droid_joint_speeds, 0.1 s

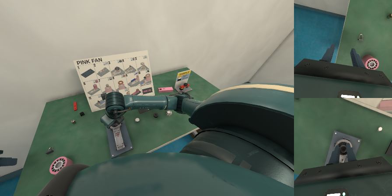R joints 45 29 -61 117 -141 96 50, 424 -71 45, 33 11 -94, 33 -95 1, 21. L joints 67 70 -72 123 -115 82 41, 436 303 111, 32 6 -95, -18 -98 -12, 50. Torso joints 391. Base. Camera 96 -47 501, 58 -41 -71, -58 -82 0

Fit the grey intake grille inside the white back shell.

[0.00, 0.00, 0.00, 0.00, 0.00, 0.00, 0.00, 0.71, 0.00, 0.00, 0.00, 0.00, 0.00, 0.00, 0.00, 0.54, 0.000, 0.000, 0.000, 0.00]
